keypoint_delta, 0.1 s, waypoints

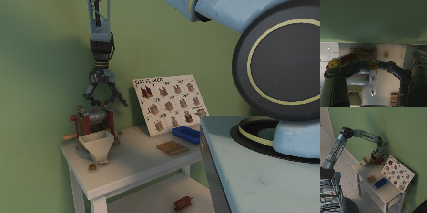R -278 191 954, -13 97 18, 84 1 54, 17, tips 0 -22 156, 30 109 169, 0 18 159, -30 105 172. Base. Camera 1155, -1 22 98, 100 4 0

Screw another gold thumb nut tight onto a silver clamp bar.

R494500500523501513505501487t500513493i500492505m500477486r500503498 B500500499
